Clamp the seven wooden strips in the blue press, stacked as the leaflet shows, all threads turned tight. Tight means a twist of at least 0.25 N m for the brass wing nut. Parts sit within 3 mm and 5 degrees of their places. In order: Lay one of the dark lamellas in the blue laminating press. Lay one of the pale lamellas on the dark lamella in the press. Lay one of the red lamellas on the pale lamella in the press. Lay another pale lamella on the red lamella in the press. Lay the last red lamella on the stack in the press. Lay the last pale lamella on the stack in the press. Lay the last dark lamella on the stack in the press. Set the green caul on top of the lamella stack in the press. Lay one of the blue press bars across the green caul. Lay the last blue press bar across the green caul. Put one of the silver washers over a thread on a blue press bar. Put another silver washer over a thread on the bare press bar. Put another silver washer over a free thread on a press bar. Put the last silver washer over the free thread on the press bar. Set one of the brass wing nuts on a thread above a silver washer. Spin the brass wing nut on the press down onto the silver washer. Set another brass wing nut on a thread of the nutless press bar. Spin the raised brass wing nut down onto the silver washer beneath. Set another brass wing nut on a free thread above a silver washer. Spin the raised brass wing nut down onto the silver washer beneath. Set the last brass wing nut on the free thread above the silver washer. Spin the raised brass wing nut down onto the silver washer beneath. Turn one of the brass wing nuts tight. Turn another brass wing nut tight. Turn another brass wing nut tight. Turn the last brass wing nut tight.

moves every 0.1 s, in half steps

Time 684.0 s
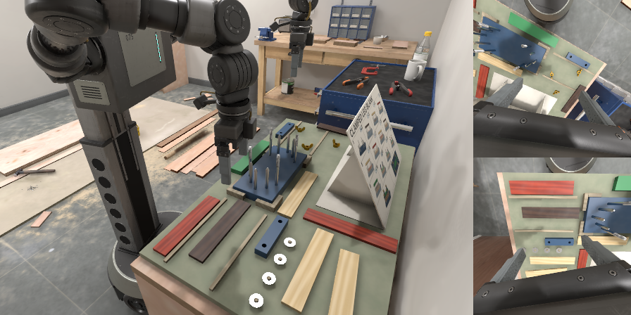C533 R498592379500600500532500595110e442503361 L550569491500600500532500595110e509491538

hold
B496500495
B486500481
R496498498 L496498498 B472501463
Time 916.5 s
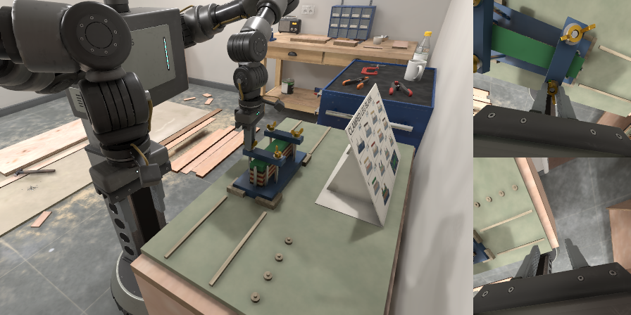C533 R458591338500600500437500422050e402508321 L508613438500600500447500415019e531511485

L502500496500620500500e489482491
L502500496498622499500
L502500496498620499500
L502500496498620499500e488480493
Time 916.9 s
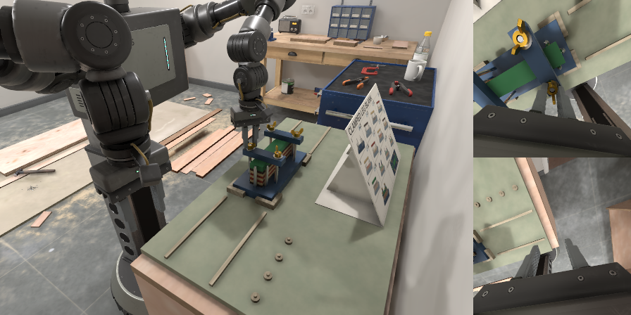C533 R458591338500600500437500422050e402508321 L509613438500600500401500483019e529507484

L500500496500620500500
L500500496500620500500
L500500496500620500500
L498500495499616502500e486482492
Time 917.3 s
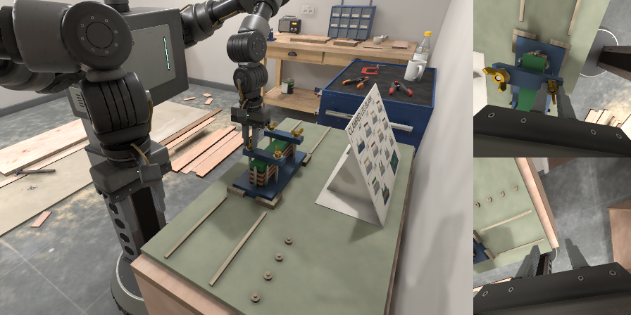C533 R458591338500600500437500422050e402508321 L509613438500600500420500561019e527504482

L498500495499580502500
L499498497500536500500
hold
hold
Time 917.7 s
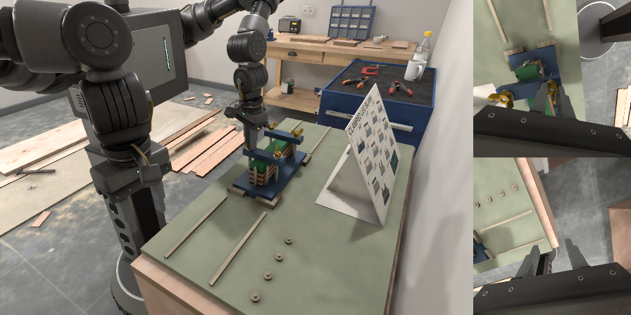C533 R458591338500600500437500422050e402508321 L509613438500600501447500585019e525502481

hold
L497498497499524502500
L497498497499550502500
L497498497500564500500
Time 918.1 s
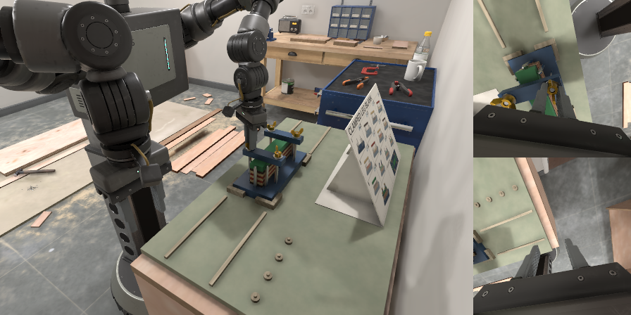C533 R458591338500600500437500422050e402508321 L509613438500600500461500592019e525501481

L497498497500562500500
L497498497500540500500
L496498498499518502500
hold
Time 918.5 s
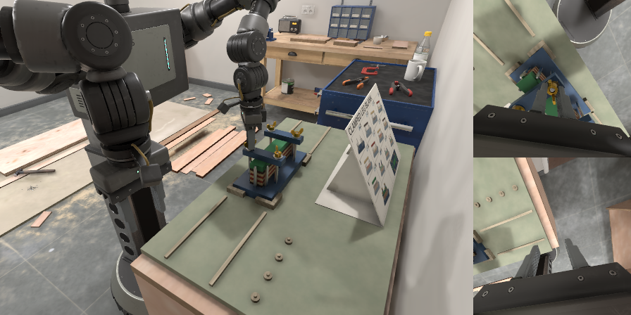C533 R458591338500600500437500422050e402508321 L509613438500600500489500599019e524501481

hold
L498498499500524500500
L498498499500548500500
L498498499500560500500e490488494
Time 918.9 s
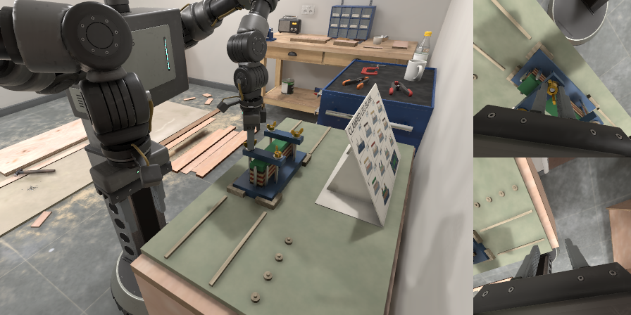C533 R458591338500600500437500422050e402508321 L509613438500600500499500600019e524500480

L498498499500558500500
L498498499500540500500
hold
hold
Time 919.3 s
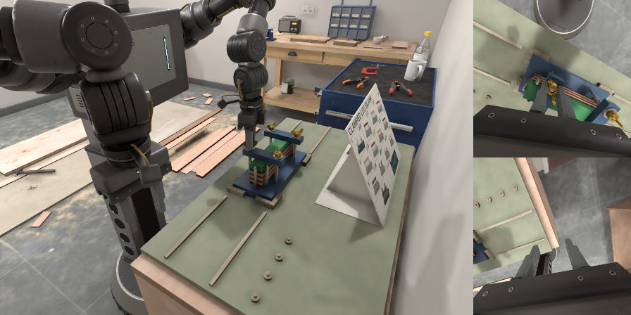C533 R458591338500600500437500422050e402508321 L509613438500600500532500595019e523499480

hold
L498498499500534500500
L498498499500562500500
L498498499500554500500
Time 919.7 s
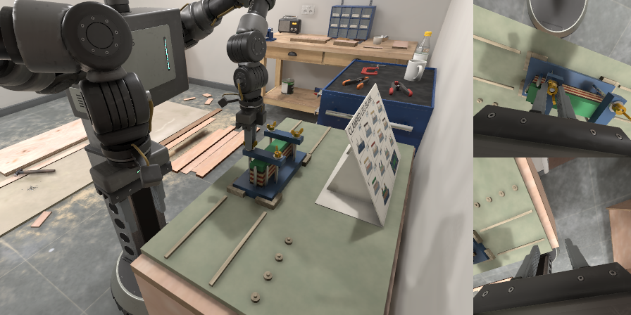C533 R458591338500600500437500422050e402508321 L509613438500600500550500586019e522498479

hold
hold
hold
L498498499500500500535
hold
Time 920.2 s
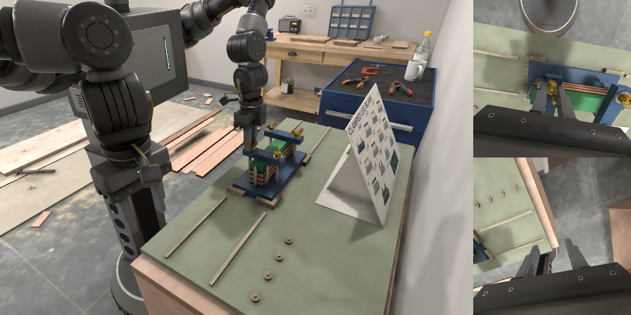C533 R458591338500600500437500422050e402508321 L509613438501600500559500581019e522498479

hold
hold
hold
hold
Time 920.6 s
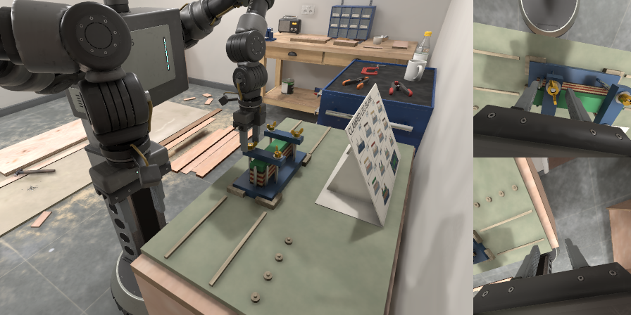C533 R458591338500600500437500422050e402508321 L509613437500600500559500581054e522498479

hold
hold
L499500502500476500500
L499500502500434500500e507506505
L500500500500402500500
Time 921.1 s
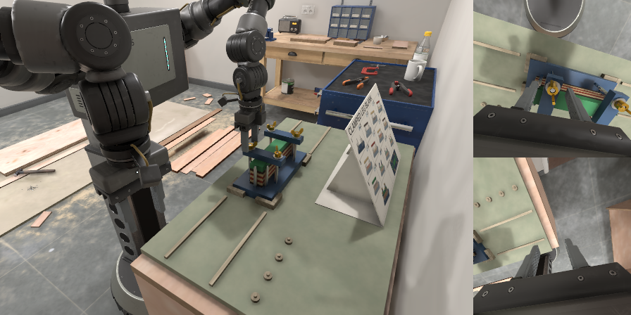C533 R458591338500600500437500422050e402508321 L508613437500600500550500587054e522498479

L500500500500388500500
L500500500499386502500e513514510
L500500500498386499500
L500500500500386500500
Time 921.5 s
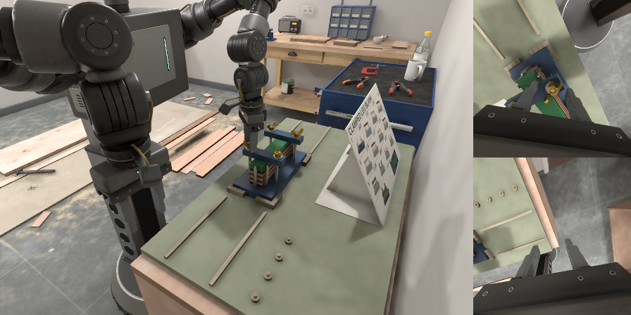C533 R458591338500600500437500422050e402508321 L509613437500600500476500597054e525501481

L499500502500386500500
L502500501500386500500
L500500500500388500500e507512503
L500500500500386500500
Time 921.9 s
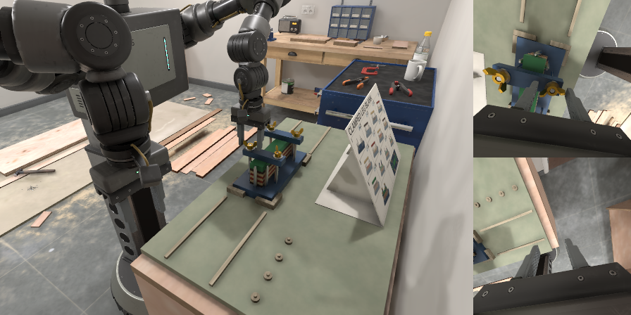C533 R458591338500600500437500422050e402508321 L509613437500600500410500543054e528505483

L500500500501384498500
L500500500501386498500
L499500502500388500500
L500500500498388499500e509512506
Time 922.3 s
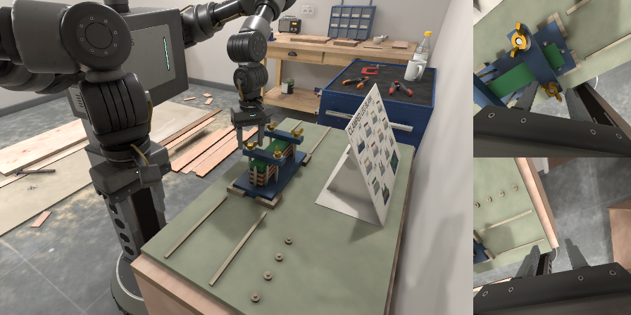C533 R458591338500600500437500422050e402508321 L509613437500600500406500466054e530508484

L500500500500386500500
L500500500500386500500
L500500500500386500500
L500500500500386500500e506514502
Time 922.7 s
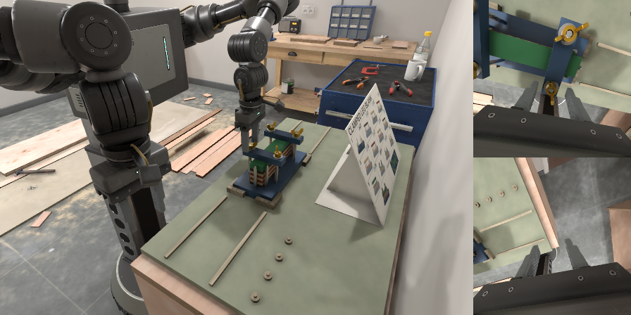C533 R458591338500600500437500422050e402508321 L509613437500600500459500409054e532512485

L499500502500386500500
L499500502500410500500
L499500502500452500500
hold
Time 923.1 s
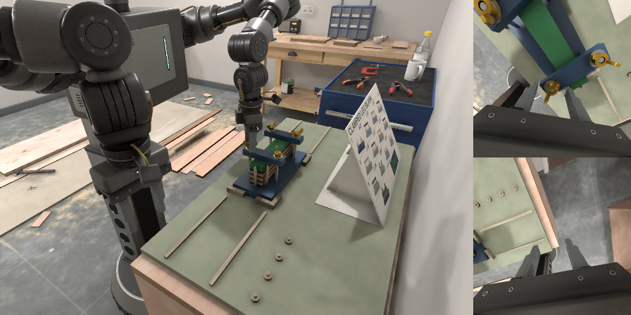C533 R458591338500600500437500422050e402508321 L509613438500600500518500402054e533514486

L500500500500498500500
L500500500500500500492
hold
hold
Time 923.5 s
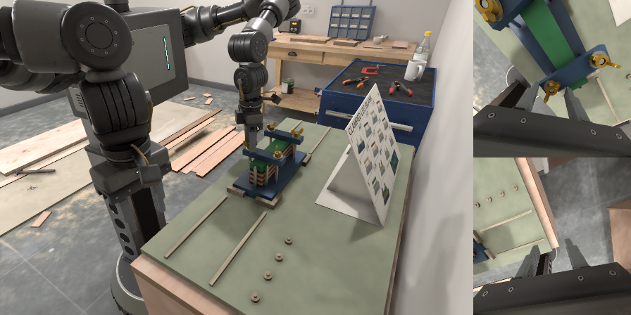C533 R458591338500600500437500422050e402508321 L509613437500600500519500402046e533514486

L500500500500500500492
L500500500500500500492
L500500500500500500492
L500500500500500500492
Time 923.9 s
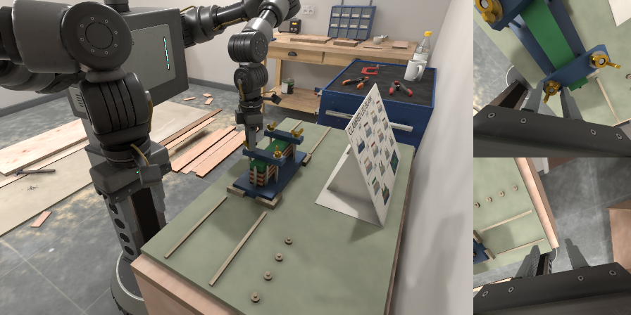C533 R458591338500600500437500422050e402508321 L509613437500600500519500402034e533514486

L499500502500500500492
L499500502500500500492
L500498500500500500492
L500498500500500500492
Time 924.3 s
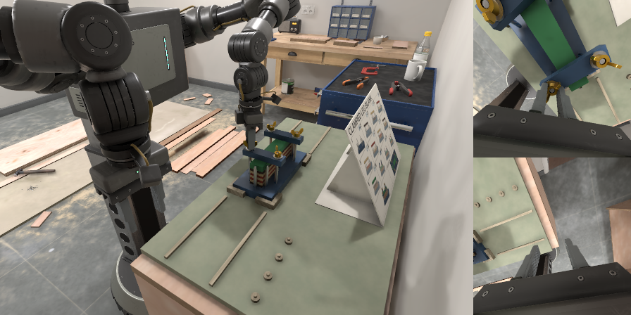C533 R458591338500600500437500422050e402508321 L509613438500600500519500402019e533514486

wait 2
L501498498500500500492
L501498498500520500500
L501498498500552500500
L501500498500580500500e491484494
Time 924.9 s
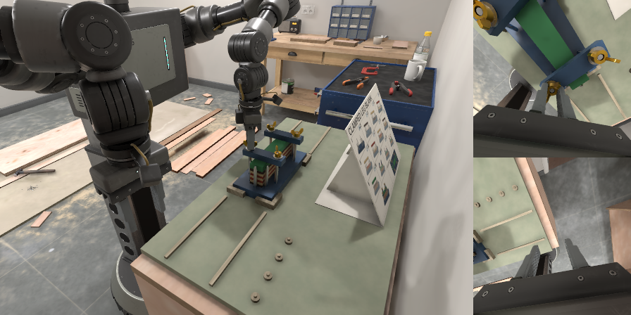C533 R458591338500600500437500422050e402508321 L509613438500600500510500401019e533514486

L501500498500590500500
L501500498498594499500
L501500498498594499500
L499500497500592500500
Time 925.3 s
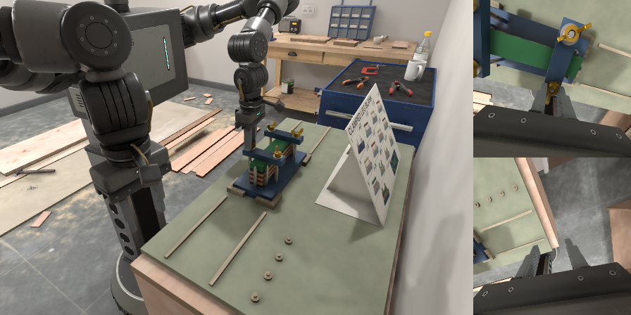C533 R458591338500600500437500422050e402508321 L509613438500600500445500417020e531511485

L498500499500592500500e490482494
L498500499500574500500
L498498499500540500500
hold
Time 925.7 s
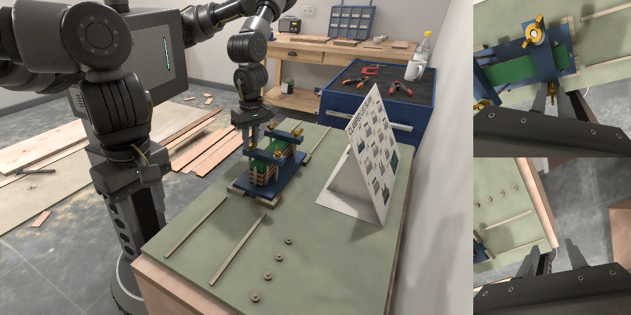C533 R458591338500600500437500422050e402508321 L509613438500600500412500452019e530508484

hold
hold
L500498500498526499500
L500498500500554500500
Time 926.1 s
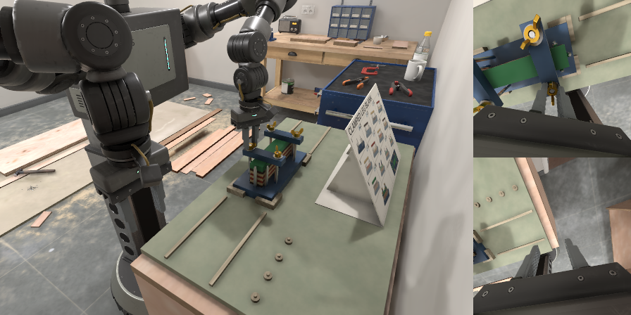C533 R458591338500600500437500422050e402508321 L509613437500600500409500458019e530508484

L500498500500568500500
L500500500500568500500
L500500500500546500500
L498500499500524500492
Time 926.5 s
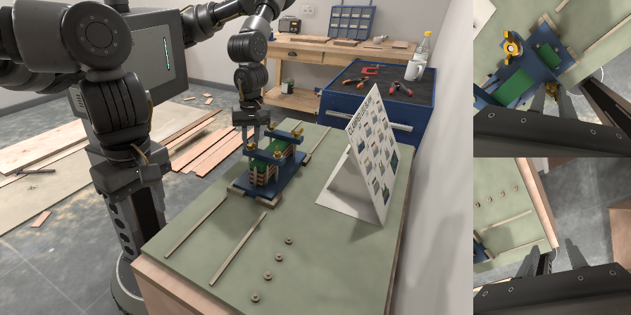C533 R458591338500600500437500422050e402508321 L509613438500600500400500494023e529507484

L498500499500512500492
hold
R498500499
hold
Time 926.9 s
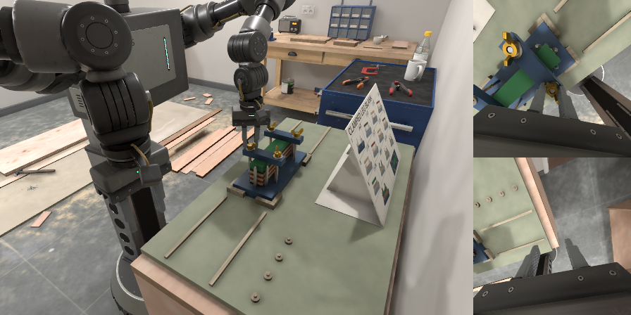C533 R458591338500600500437500422050e402508321 L509613437500600500400500495024e529507484

hold
hold
L498500499500510500530
hold
R502500501
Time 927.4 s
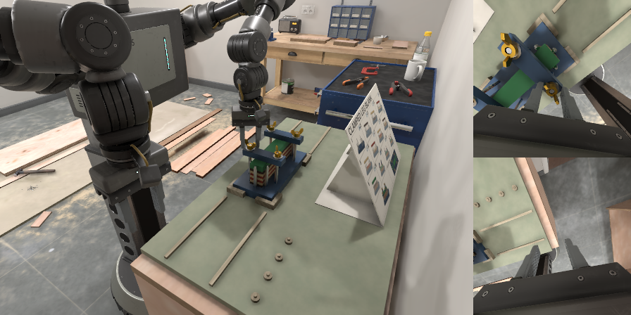C533 R458591338500600500437500422050e401508321 L508613437500600500400500497042e529507483

hold
hold
hold
L501494503
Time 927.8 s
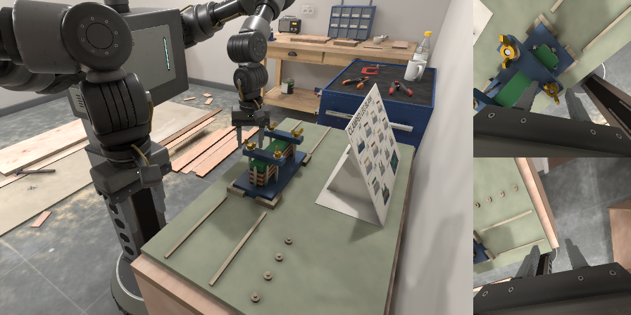C533 R458591338500600500437500422050e402508321 L509613437500600500400500499054e529507483

L499472502
L497448501
L485428500e479440515
L467418502
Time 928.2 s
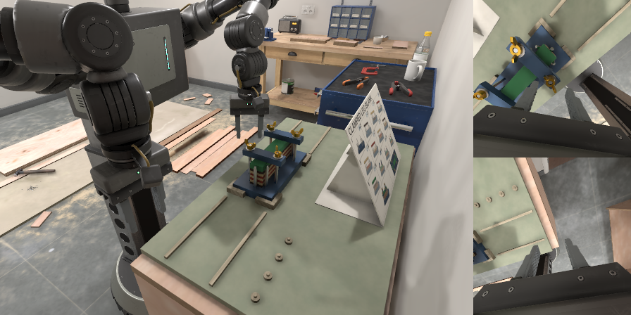C533 R458591338500600500437500422050e402508321 L507602437500600500400500500054e527500486

L434426503
L403438504
L384456503
L380468503e448464459
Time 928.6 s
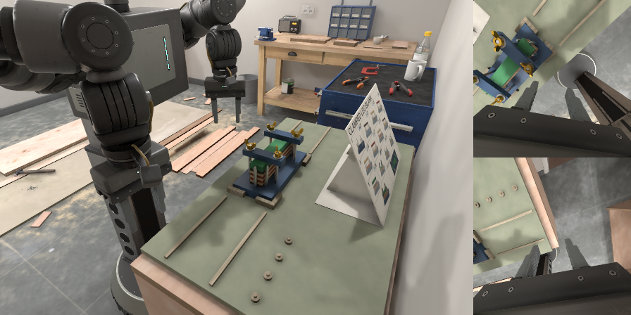C533 R458591338500600500437500422050e402508321 L488591438500600500400500500054e519489484

L382478504e443470453
L390482505e443474453
L414488504
L443492503
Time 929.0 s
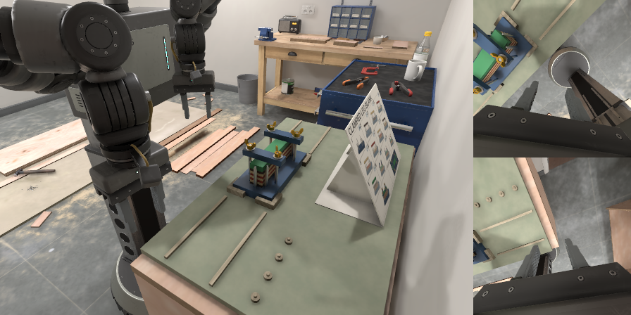C533 R458591338500600500437500422050e402508321 L468587439501600500400501499054e508484475

L473498502
hold
L499500502
hold
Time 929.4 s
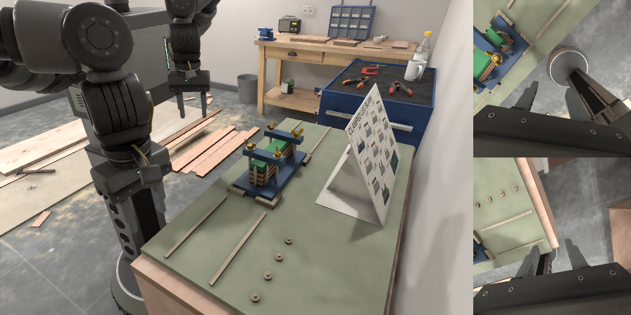C533 R458591338500600500437500422050e402508321 L466587439500600500400500499054e506484473

hold
hold
hold
L501502498
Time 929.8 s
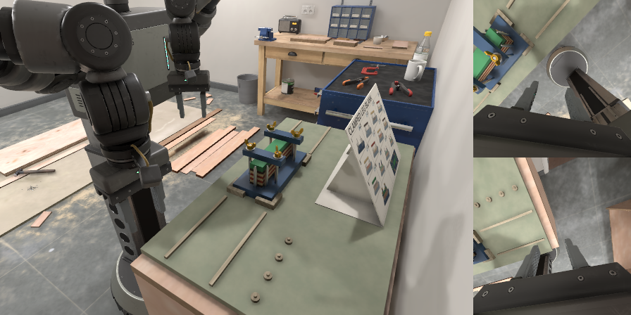C533 R458591338500600500437500422050e402508321 L466587439500600500400500500054e507484473

hold
hold
hold
hold
